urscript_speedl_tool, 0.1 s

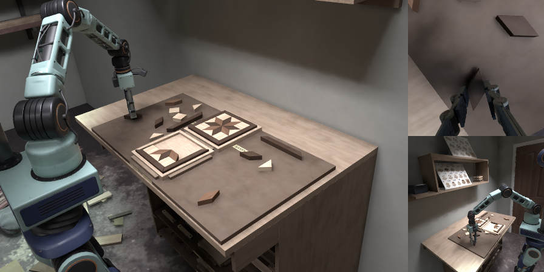R -377 680 1433, 1 100 -1, 35 -1 -94, 30. Base. Camera 736, -5 50 86, 100 10 0

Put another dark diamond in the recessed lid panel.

speedl(in_tool([0.006, 0.066, -0.080, 0.01, 0.01, 0.09]), a=5)
rq_move(217)
set_base([0.000, 0.000, 0.00])
